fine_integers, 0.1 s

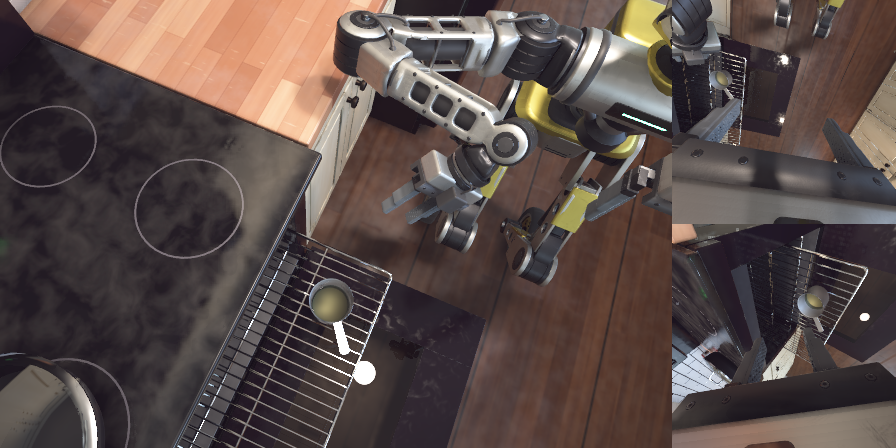R 395 -312 328, 44 -47 -76, -25 75 -61, 50. L 400 -54 557, 0 0 -100, 0 100 0, 110. Camera 701 -340 1019, -33 -9 -94, -40 92 5
39510,-31183,32826,-5405,25994,-8306,4997,40011,-5445,55698,-21,31393,-23,11000

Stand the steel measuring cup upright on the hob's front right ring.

42485,-29825,28711,-5001,25465,-10551,4997,40012,-5434,55702,-28,31398,-31,11000
